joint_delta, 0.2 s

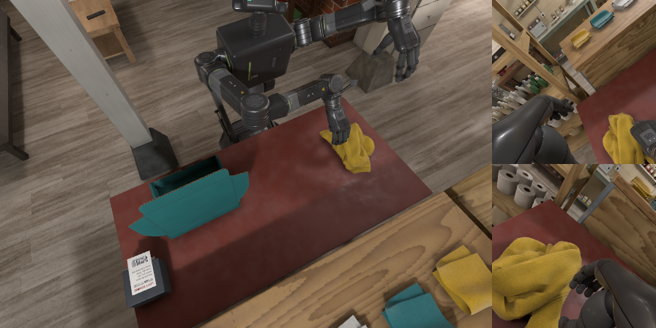R joints 107 -4 -93 89 60 -90 95, 489 141 77, 0 -1 -100, 100 0 0, 44, tips 15 17 124, 21 77 126, 4 76 125, -12 78 122, -27 79 109. L joints 135 46 -75 93 90 -103 47, 489 231 382, 0 0 -100, -100 0 0, 96, tips 15 12 123, 21 -106 124, 4 -106 125, -13 -107 122, -28 -104 102. Torso joints 178. Base. Camera 878 -420 932, -45 18 -88, 44 90 -5

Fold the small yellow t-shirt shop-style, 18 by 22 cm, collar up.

R486497490514487499520501t500499500i500500500m500501500r500500500l500500500 B500500500
